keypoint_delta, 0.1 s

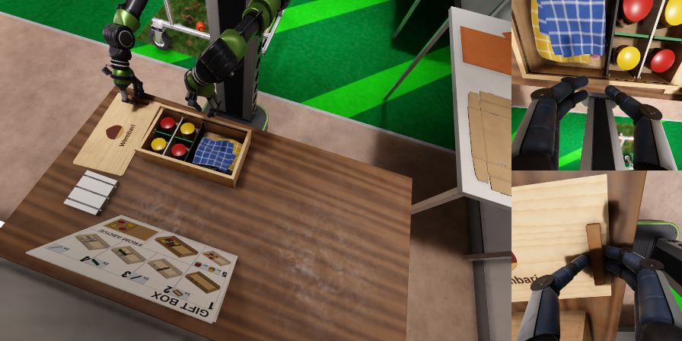R -448 787 675, 0 100 0, 25 1 97, 25, tips 0 -21 145, 12 21 146, -12 21 146. L -129 645 517, 0 100 0, -96 0 29, 23, tips 0 21 145, 12 -20 147, -12 -20 147. Base. Camera 813, 6 91 41, 100 -7 0

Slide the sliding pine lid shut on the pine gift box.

R500503500502499504499499496t500500500i500500500m500500500 L500500500496500501504500498t500500500i500500500m500500500 B500500500
